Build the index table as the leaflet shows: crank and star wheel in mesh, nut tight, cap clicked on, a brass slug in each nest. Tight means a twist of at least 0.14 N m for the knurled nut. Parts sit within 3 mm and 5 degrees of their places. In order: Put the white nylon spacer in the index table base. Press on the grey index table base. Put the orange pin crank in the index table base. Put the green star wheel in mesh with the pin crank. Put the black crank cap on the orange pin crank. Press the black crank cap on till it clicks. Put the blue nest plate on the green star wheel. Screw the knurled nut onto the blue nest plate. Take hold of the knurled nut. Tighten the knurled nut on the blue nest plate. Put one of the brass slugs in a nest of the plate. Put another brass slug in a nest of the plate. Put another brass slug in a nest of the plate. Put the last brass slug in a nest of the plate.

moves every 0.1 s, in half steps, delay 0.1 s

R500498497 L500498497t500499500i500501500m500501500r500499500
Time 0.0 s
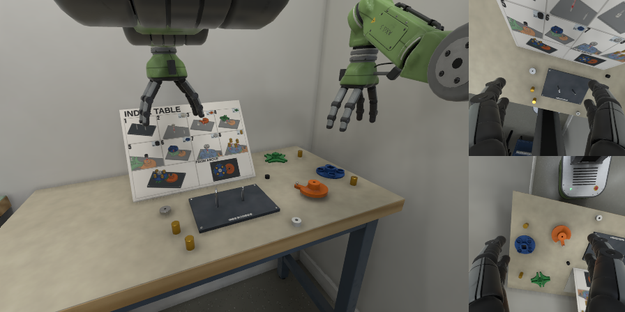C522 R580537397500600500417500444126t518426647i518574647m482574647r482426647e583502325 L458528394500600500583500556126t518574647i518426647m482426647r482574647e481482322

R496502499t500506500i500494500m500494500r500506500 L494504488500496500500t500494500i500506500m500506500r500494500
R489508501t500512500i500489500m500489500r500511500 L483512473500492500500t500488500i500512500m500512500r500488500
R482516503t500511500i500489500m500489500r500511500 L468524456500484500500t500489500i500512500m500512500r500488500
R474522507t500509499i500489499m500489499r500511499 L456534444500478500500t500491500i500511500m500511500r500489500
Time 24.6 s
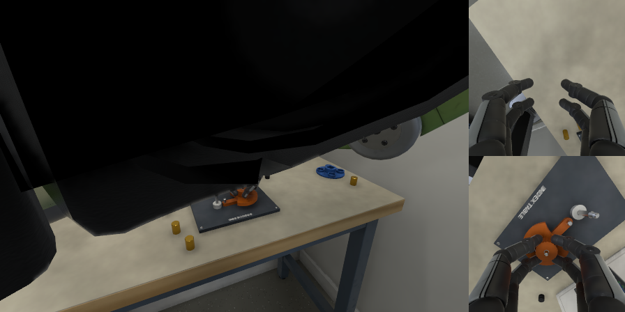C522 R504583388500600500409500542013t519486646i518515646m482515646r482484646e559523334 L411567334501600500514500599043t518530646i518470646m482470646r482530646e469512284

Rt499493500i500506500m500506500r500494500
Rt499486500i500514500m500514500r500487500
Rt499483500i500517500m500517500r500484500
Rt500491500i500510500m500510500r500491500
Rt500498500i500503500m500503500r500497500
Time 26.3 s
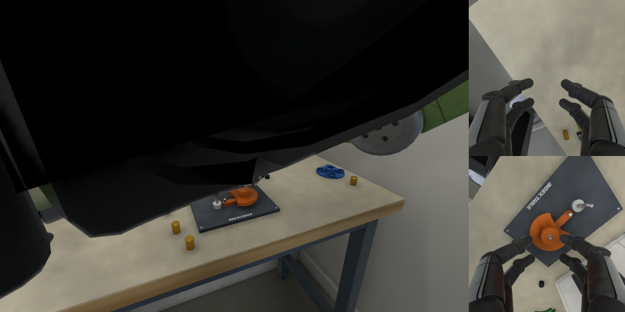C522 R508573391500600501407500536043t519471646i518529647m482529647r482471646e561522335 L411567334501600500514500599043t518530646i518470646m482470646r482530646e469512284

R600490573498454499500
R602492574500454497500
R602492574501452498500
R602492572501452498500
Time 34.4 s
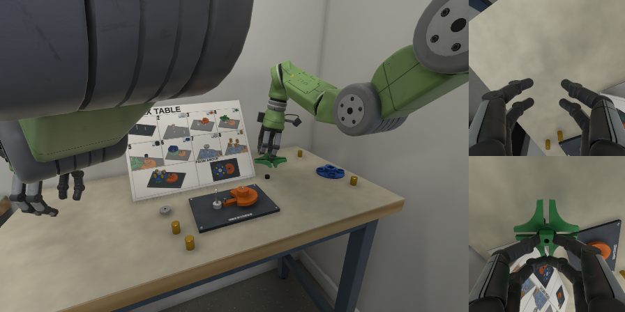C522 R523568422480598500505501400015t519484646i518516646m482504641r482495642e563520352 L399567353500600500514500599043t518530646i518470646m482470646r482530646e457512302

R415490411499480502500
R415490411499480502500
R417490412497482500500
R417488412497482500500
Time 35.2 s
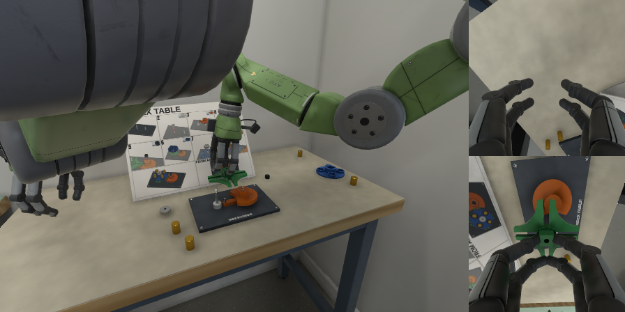C522 R487565384481598494531500405015t519484646i518516646m482504641r482495642e558522341 L399567352500600500514500599043t518530646i518470646m482470646r482530646e457512302

R473510470499494502500
R490508487
hold
hold
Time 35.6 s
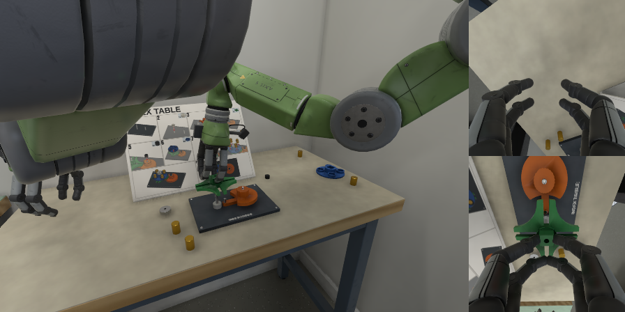C522 R481566379481598493535500406015t519484646i518516646m482504641r482495642e555522340 L399567352500600500514500599043t518530646i518470646m482470646r482530646e457512302

hold
hold
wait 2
R500502500499496502500
R500504500499494504500
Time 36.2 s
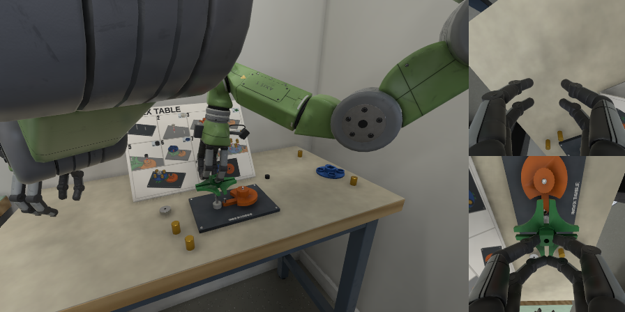C522 R481566379481598493535500406015t519484646i518516646m482504641r482495642e556522340 L399567352500600500514500599043t518530646i518470646m482470646r482530646e457512302

R500506500
R503506500i501460476r500527482
R503508500
R503510500
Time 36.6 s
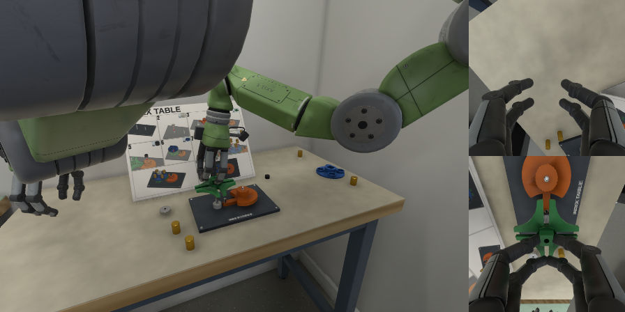C522 R481568379479597492538500407015t519484646i518516646m482504641r482495642e556523340 L399567352500600500514500599043t518530646i518470646m482470646r482530646e457512302

R501514498
R501518498
R501522498
R501526498i501461476
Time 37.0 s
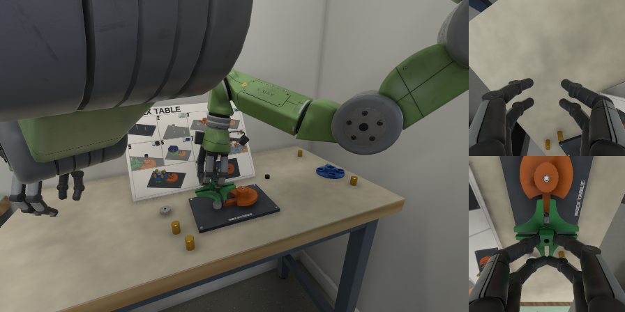C522 R481571379479597492538500407015t519485646i518516646m482504641r482495642e556524340 L399567352500600500514500599043t518530646i518470646m482470646r482530646e457512302

R503530500
R503528500
R501520498t499528485i501461476m500474483
R501512498i501461477
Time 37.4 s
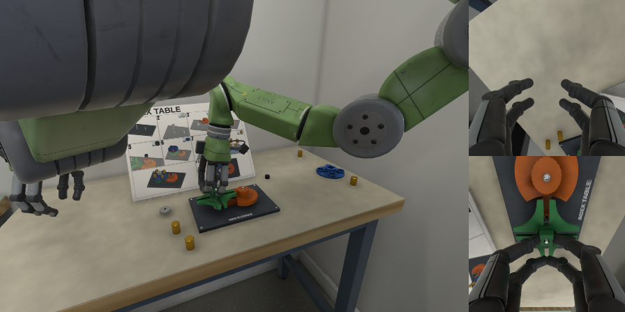C522 R481578379479597492538500407015t519485646i518516646m482504641r482495642e557525340 L399567352500600500514500599043t518530646i518470646m482470646r482530646e457512302

R501508498i501461477
R501508498i501461477
R501508498i501461477
R501506498500502500500i501461477r500526483
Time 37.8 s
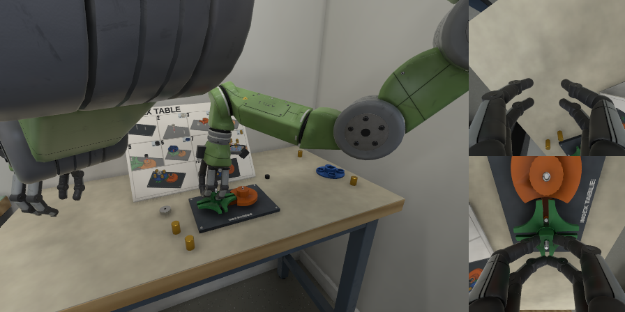C522 R481580379479597492538500407015t518485646i518516646m482505641r482495642e557526340 L399567352500600500514500599043t518530646i518470646m482470646r482530646e457512302

Ri501461477
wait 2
Rt500515494i501478491m500486493r500514493
Rt501500500i500499500m500499500r500501500
Rt500499500i500501500m500501500r500499500
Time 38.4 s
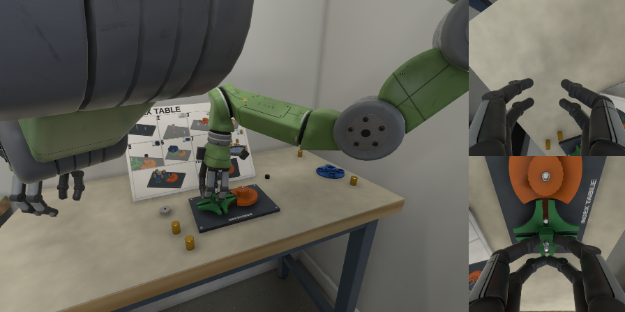C522 R481581379479598492537500407016t518484646i518516646m482505642r482495642e557526340 L399567352500600500514500599043t518530646i518470646m482470646r482530646e457512302

R501502498t500499500i500501500m500501500r500499500
Rt499499499i500502499m500501499r500499499
Rt500498499i500503500m500502499r500498499
Rt500491500i500510501m500513502r500487502
Rt500490501i500512502m500516504r500484504
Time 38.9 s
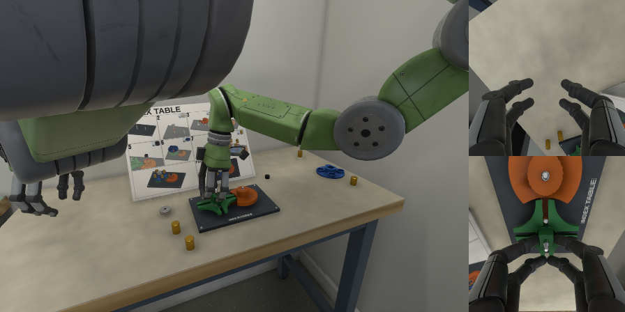C522 R481581379479598492537500407021t518481646i518518645m482507642r482492642e557526340 L399567352500600500514500599043t518530646i518470646m482470646r482530646e457512302

Rt500494501i500509501m500515504r500485504
Ri500503500m500510502r500491502
Rr500495501
Ri500499500m500503501
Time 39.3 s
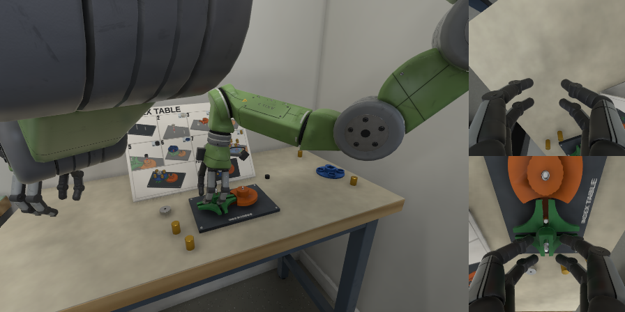C522 R481581379479598492537500407040t518473646i518528647m482523646r482476646e557526339 L399567352500600500514500599043t518530646i518470646m482470646r482530646e457512302

R503490500
R503476500
R511462509501492498500
R526452521503476497500e493476512 Le499502502
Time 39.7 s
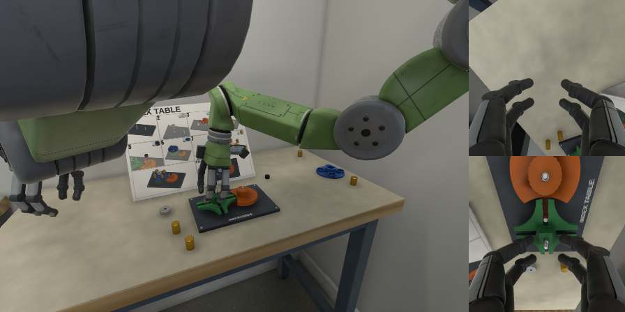C522 R481579379479597492537500407039t518473647i518527647m482526647r482474647e557525339 L399567352500600500514500599043t518530646i518470646m482470646r482530646e457512302

R547462540502458494500
R565490560503440493500
R577512570506428492500
R580518572509426492500
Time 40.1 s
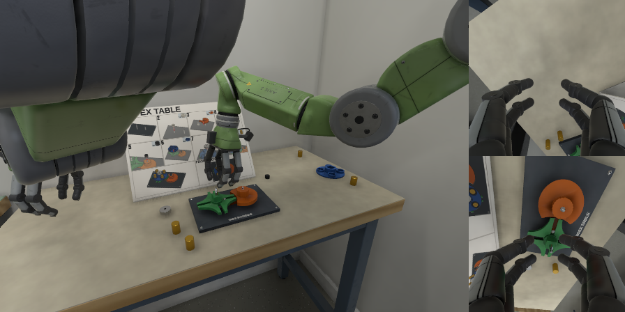C522 R490572387485598489563500422039t518473647i518527647m482526647r482474647e556521343 L399567352500600500514500599043t518530646i518470646m482470646r482530646e457513302

R580520572511426493500
R580520570512426494500
R580518570511426496500
R580520570513426497500
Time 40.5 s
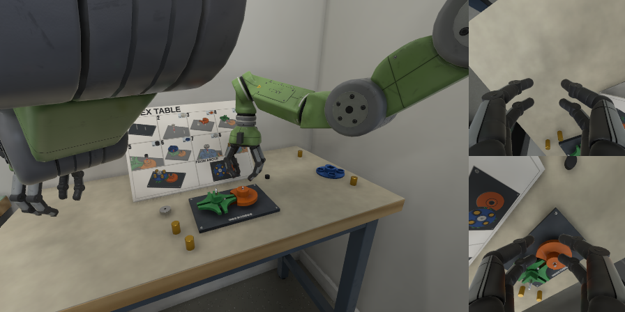C522 R508577403496599490594501467039t518473647i518527647m482526647r482474647e557518348 L399567353500600500514500599043t518530646i518470646m482470646r482530646e457513302

R575518566513430500500
R569516558511438499500
R555512547510450500500
R539508531507466501500
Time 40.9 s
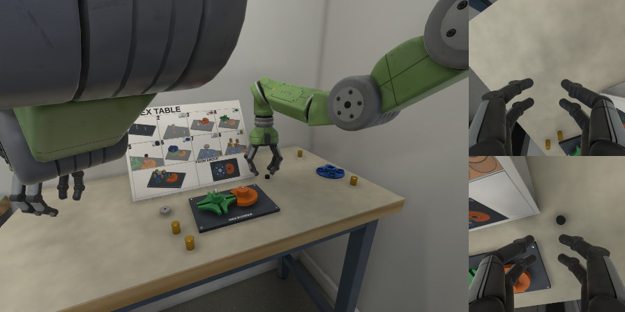C522 R524581418500600497598501519039t518473647i518527647m482526647r482474647e560517351 L399567353500600500514500599043t518530646i518470646m482470646r482530646e457513302

R522504518506480499500
R508502506503492500500
R503500500
hold
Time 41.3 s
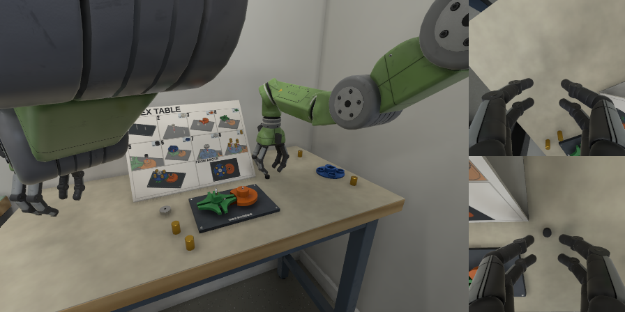C522 R529582423499600500593501535039t518473647i518527647m482526647r482474647e561517352 L399567353500600500514500599043t518530646i518470646m482470646r482530646e457513302

R501498498
hold
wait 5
R501516498t500506500i500495500m500494500r500506500
R501532498501500498500t500511500i500489500m500488500r500511500
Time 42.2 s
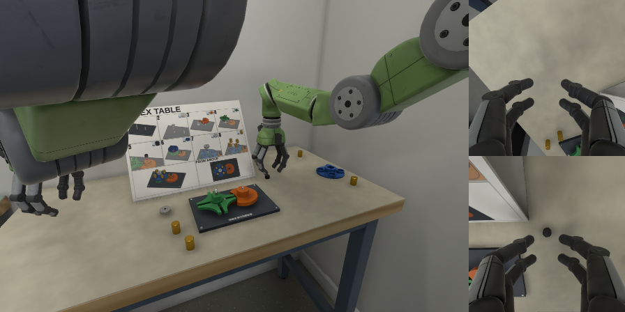C522 R529583423499600500594501535038t518473647i518527647m482526647r482474647e561517352 L399567353500600500514500599043t518530646i518470646m482470646r482530646e457513302

R501538498t500512500i500488500m500488500r500512500
R501532498t500503499i500495499m500495499r500505499
R503522497t500514494i500480492m500479491r500521491
R501508498t500503500i500496500m500498500r500503500
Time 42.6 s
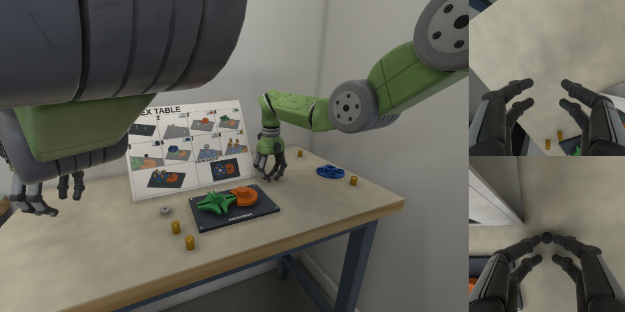C522 R529591423500600500594500535017t518483646i518517646m482515646r482485646e561519353 L399567353500600500514500599043t518530646i518470646m482470646r482530646e457513302

Rt500511496i500485494m500485494r500514494
Rt500522489i500468483m500476486r500524486
Rt500531481i500458470m500464473r500535474
Rt500527485i500462475m500470479r500530480
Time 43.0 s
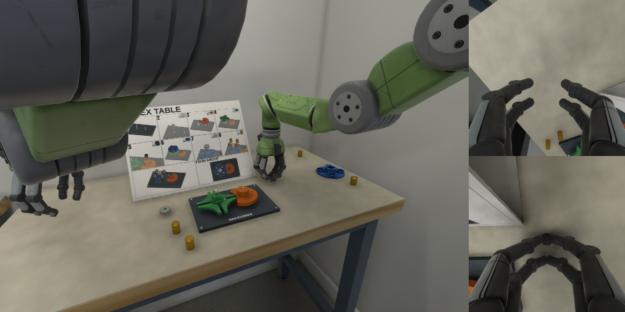C522 R529591423500600500594500535012t518486645i518514645m482505643r482495642e561519352 L399567352500600500514500599043t518530646i518470646m482470646r482530646e457513302

Rt500526486i500463477m500471481r500528482
Rt500525487i500464479m500473482r500527483
Ri500465480m500473483r500526484
Rt500524487i500466480m500474483
R501496498t500524488i500466481m500475484r500525485
R501484498t500523488i500467481
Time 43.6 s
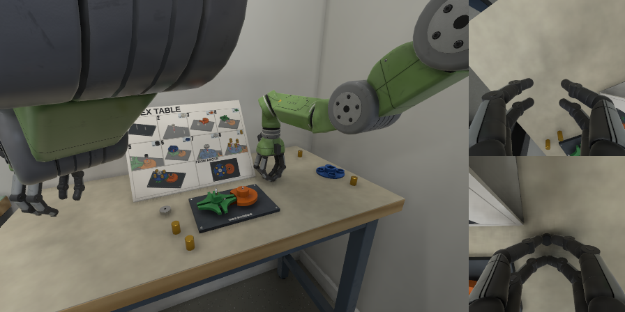C522 R529591423500600500594500535011t518487645i518514645m482505643r482495642e561519352 L399567352500600500514500599043t518530646i518470646m482470646r482530646e457513302

R501470496t500523489m500476485r500524486
R489452478t500522489i500468482
R475442454m500477486r500523486
R460452429t500521489i500469483
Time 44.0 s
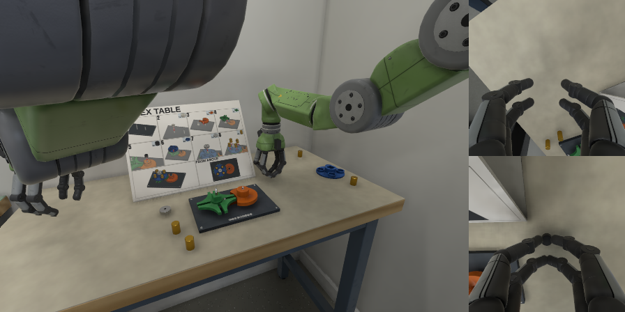C522 R528585421500600501594500535011t518487645i518514645m482505643r482495643e561518351 L399567353500600500514500599043t518530646i518470646m482470646r482530646e457513302

R446470408t500521490i500470484m500478487r500521487
R441480398t500520490m500479488r500521488
R442484400
R444486406t500520491i500471485r500520489
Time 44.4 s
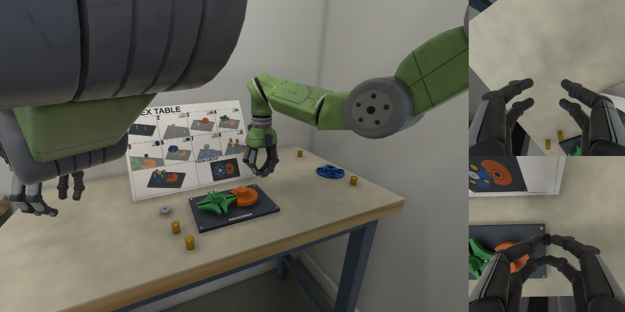C522 R518577403500600501594499535011t518487645i518514645m482505643r482495643e563518340 L399567352500600500514500599043t518530646i518470646m482470646r482530646e457513302

R451488417
R465490438
R479494460t500519491i500473486m500481489r500519489
R491496480t500518491i500474487m500482490r500518490
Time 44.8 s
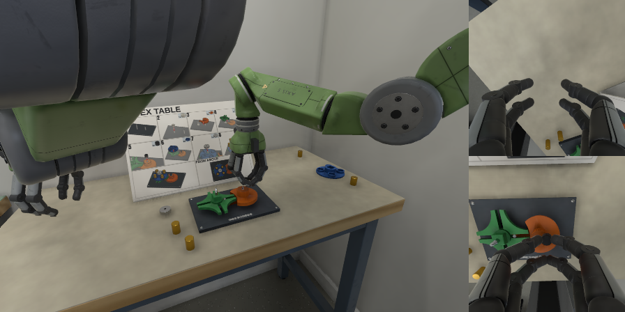C522 R507574386501600501594499535012t518486646i518514645m482505643r482495643e565518335 L399567352500600500514500599043t518530646i518470646m482470646r482530646e457513302

Rt500517492i500475488m500483491r500516491
Ri500476489m500484492r500516492
Rt500516493r500515492
hold
